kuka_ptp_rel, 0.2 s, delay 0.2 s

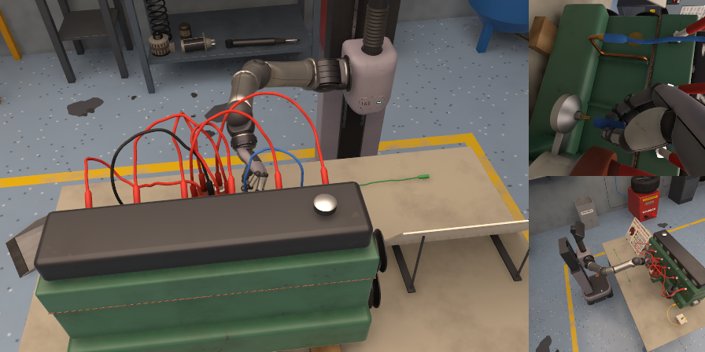R joints 140 61 48 60 -58 -49 -69, 611 -457 228, 50 -42 -76, 71 70 7, 6, tips 11 34 104, 17 54 106, 2 51 105, -8 32 49. Torso joints 529. Base. Camera 1388 -459 1102, -69 4 -72, 10 99 -4

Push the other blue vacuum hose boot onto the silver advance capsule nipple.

PTP_REL {A1 -0.06, A2 0.55, A3 -0.36, A4 0.91, A5 -0.30, A6 0.74, A7 0.21}
GRIP(0.0)
